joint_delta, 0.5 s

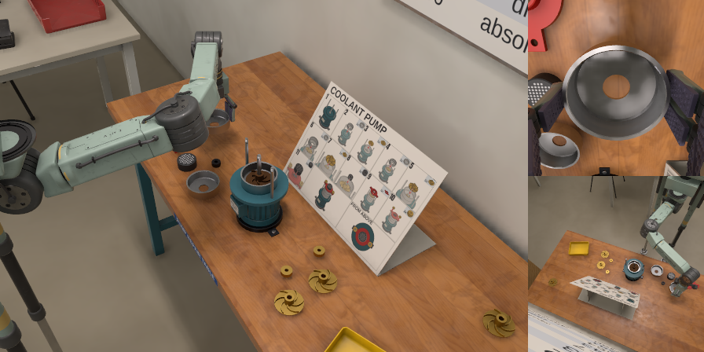R joints 13 103 -96 83 -76 86 -28, 737 278 847, -1 0 -100, 99 12 -1, 91. Torso joints 614. Base. Camera 390 -959 1809, 28 68 -68, 93 -38 0

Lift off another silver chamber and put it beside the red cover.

R486446454502452443513491 B500500500
